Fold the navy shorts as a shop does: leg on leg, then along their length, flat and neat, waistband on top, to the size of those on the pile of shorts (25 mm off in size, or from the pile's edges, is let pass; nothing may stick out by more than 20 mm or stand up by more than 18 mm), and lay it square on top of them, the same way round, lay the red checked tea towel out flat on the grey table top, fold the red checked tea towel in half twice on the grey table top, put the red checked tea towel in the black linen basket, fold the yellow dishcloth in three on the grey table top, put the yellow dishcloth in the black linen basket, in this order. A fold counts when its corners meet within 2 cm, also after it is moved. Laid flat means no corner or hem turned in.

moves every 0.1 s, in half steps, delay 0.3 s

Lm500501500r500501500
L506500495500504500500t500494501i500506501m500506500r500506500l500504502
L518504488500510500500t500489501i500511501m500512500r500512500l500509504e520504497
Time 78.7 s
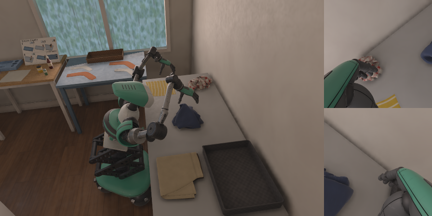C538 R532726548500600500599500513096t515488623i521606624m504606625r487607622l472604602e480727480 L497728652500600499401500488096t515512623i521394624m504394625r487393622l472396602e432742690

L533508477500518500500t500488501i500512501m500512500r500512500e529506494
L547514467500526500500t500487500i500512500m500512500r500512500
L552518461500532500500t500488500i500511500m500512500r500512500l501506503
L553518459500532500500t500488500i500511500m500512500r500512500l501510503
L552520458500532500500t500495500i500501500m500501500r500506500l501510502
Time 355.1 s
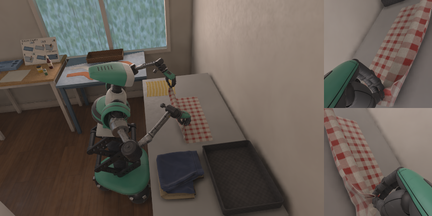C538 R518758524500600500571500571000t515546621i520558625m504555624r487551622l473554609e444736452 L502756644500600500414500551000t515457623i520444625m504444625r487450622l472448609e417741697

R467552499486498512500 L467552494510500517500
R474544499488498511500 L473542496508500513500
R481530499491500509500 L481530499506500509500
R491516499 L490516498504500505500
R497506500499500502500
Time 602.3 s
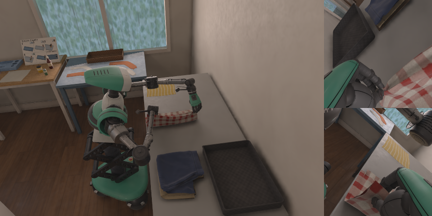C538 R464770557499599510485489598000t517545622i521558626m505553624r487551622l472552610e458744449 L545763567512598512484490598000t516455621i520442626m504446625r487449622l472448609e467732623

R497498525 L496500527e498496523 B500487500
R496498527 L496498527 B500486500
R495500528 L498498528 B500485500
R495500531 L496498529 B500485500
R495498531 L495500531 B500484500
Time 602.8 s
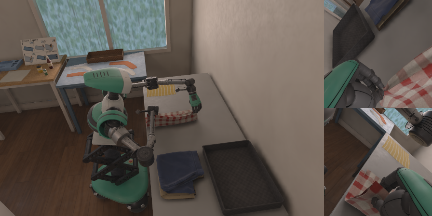C538 R464770557499599510485489598000t517545622i521558626m505553624r487551622l472552610e463745448 L545764567512598513483489598000t516455621i520442626m504446625r487449622l472448609e467733623

R495498531 L494500533 B500484500
R495500531e521496529 L496500534500500503500 B500483500
R496500534 L497498532 B500483500
R496498534 L496498534 B500483500
R496498534 L494500533 B500483500
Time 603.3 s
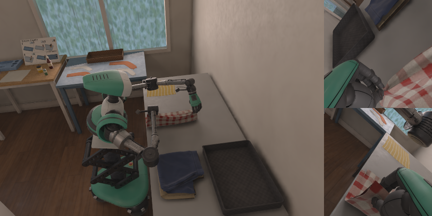C538 R464770557499599510485490598000t517545622i521558626m505553624r487551622l472552610e471746448 L545764567512599512484490598000t516455621i520442626m504446625r487449622l472448609e466734620

R493500534 L495500535 B500483500
R494500533 L496498534 B500483500
R495498531 L496498534 B500483500
R496498534 L496500534 B500483500
R496500534 L495500531 B500483500
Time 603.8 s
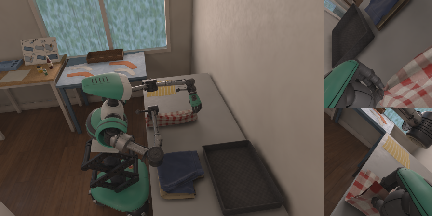C538 R464770557498599510486489598000t517545622i521558626m505553624r487551622l472552610e476746448 L545763567511599513484489598000t516455621i520442626m504446625r487449622l472448609e465735617

R495500531 L495500531 B500484500
R496498529 L495498531 B500484500
R496498529 L496498529 B500485500
R495500528 L496498527 B500486500
R494500525 L497500525 B500487500
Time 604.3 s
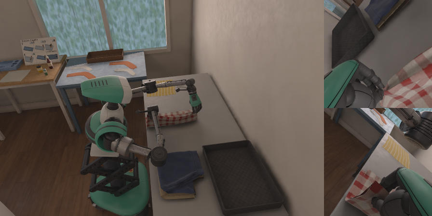C538 R464770557499599511486489598000t517545622i521558626m505553624r487551622l472552610e482746448 L545764567511599513484489598000t516455621i520442626m504446625r487449622l472448609e464736613

R497500525 L496500527e491494516 B500487500
R498498523 L495498524 B500488500
R495498521 L498498520 B500489500
R496500519 L496500519 B500490500
R497500518e504492515 L497500518 B500491500
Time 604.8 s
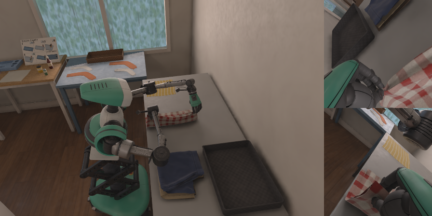C538 R464770557499599511486489598000t517545622i521558626m505553624r487551622l472552610e484746448 L545764566511599513484489598000t516455621i520442626m504446625r487449622l472448609e463735610

R500498514 L497498515 B500493500
R499498512 L498498513 B500494500
R498500510 L498500510 B500495500
R497500508 L500500507 B500496500
R499500504 L499498504 B500497500
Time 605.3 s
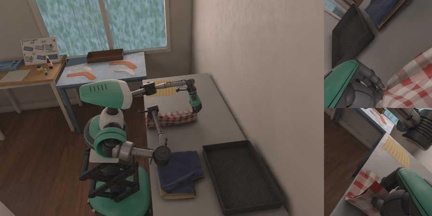C538 R464769557499599511486489598000t517545622i521558626m505553624r487551622l472552610e486745448 L545763566512599513484489598000t516455621i520442626m504446625r487449622l472448609e462735607

hold
R499498502
hold
hold
hold
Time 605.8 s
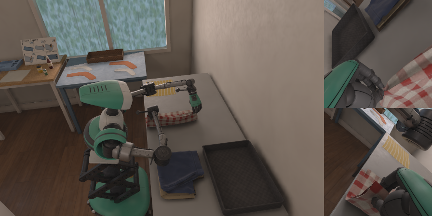C538 R465770556499599511486489598000t517545622i521558626m505553624r487551622l472552610e487745448 L545763566511599513484489598000t516455621i520442626m504446625r487449622l472448609e462735606

hold
R500506493503500500500 L500506493502500501500
R500514486504500501500 L502516484506500502500
R501522478509500501500 L504526473509500504500
R502526472512500501500 L504530466511500505500
R505530469513500502500 L504534463511498505500
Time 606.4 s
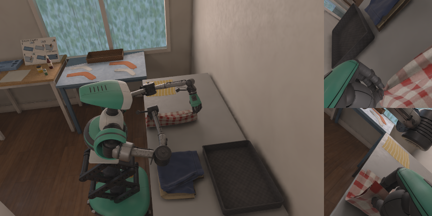C538 R464770556499599512486488598000t517545622i521558626m505553624r487551622l472552610e486746446 L545764565511598514484488598000t516455621i520442626m504446625r487449622l472448609e463736605

R505530469512500504500 L504532463511498505500
R503528468510500502500 L504532463512500504500
R503526468512500501500 L505532462512500504500
R504524466512500501500 L503532461511500505500
R504524466513500502500 L504530459511500505500
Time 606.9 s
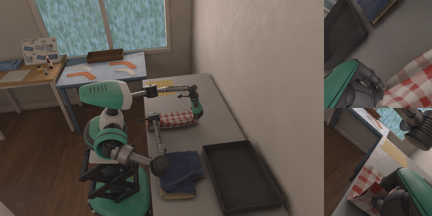C538 R465778549497597522486478596000t517545622i521558626m505553624r487551622l472552610e480754432 L546773557506597523484478596000t516455621i520442626m504446625r487449622l472448609e467737597

R504524466515500503500 L504530459515498503500
R505524465518500503500 L504530459518498503500
R504522463518500503500 L506528457519500504500
R505520465518500503500 L507526459518500505500
R504516471516500502500 L505520465515500503500
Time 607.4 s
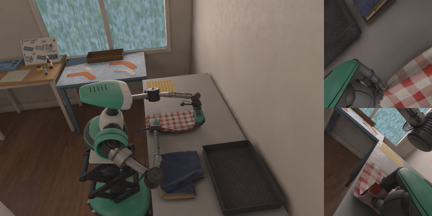C538 R466784541495594532487467594000t517545622i521557625m505553624r487551622l472552610e473758420 L547781548502594533485467593000t516455621i520442626m504446624r487449622l472448609e471737587

R502512480512500501500 L503514475512500501500
R501506491 L501506488
R501502498 L500502497
hold
hold
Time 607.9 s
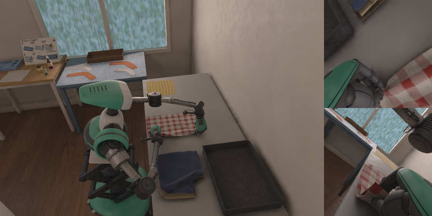C538 R467789534493588546487453588000t517545622i521557625m505553624r487551622l472552610e462760408 L549787538498588547486453587000t516455621i520442626m504446624r487449622l472448609e474736571

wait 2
Rt501517492i499486494m500497498r500502500l500502500 Lt502484493i500514495m501504498r500498500l500498500
Rt500501498i500497498m499505500r500507500l499508500 L500498500t501499499i500504498m501497500r500493500l500494500
R498498499t499485502i501508500m499512501r500512500l499516500 Lt500514503i500494500m500489501r500485501l500487500
Rt499480502i501511500m500515501r500516500l500514500 Lt499519504i500491500m500488501r500489500l500486500
Rt499480503i500512501r500511500 L498498499t499520503i500489500m500490501r500493499
